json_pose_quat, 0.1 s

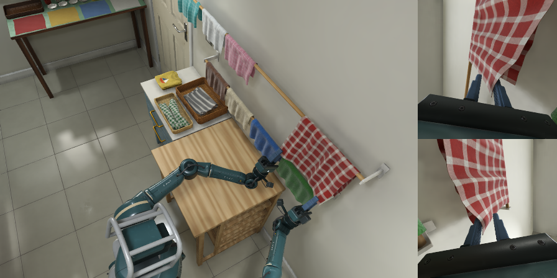R 717 -141 440, 65 0 76, -76 3 65, 26. L 722 105 457, 64 -1 77, 77 0 -64, 26. Base. Camera 66 -329 1510, 31 50 -81, 87 -49 3
{"right": {"position": [0.717, -0.141, 0.440], "rotation": [0.673, 0.241, 0.247, 0.654], "gripper": 0.026}, "left": {"position": [0.722, 0.105, 0.457], "rotation": [0.662, -0.236, 0.243, -0.668], "gripper": 0.026}, "base": [0.000, 0.000, 0.000]}

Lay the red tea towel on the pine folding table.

{"right": {"position": [0.716, -0.141, 0.438], "gripper": 0.019}, "left": {"position": [0.721, 0.105, 0.455], "gripper": 0.019}}
